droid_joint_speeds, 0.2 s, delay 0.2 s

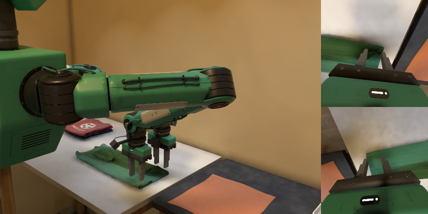R joints 94 37 -124 125 -108 62 -89, 417 -152 47, 1 1 -100, 0 100 1, 41. L joints 81 -5 -104 72 85 -75 -101, 555 -150 49, 1 1 -100, 1 -100 -1, 40. Torso joints 642. Base. Camera -361 -970 631, 71 64 -28, 67 -74 1

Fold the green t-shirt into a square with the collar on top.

[-0.12, -0.05, -0.03, -0.08, -0.11, -0.05, 0.03, 0.63, -0.09, -0.02, -0.04, -0.08, -0.06, 0.06, -0.03, 0.63, 0.000, 0.000, 0.000, 0.00]
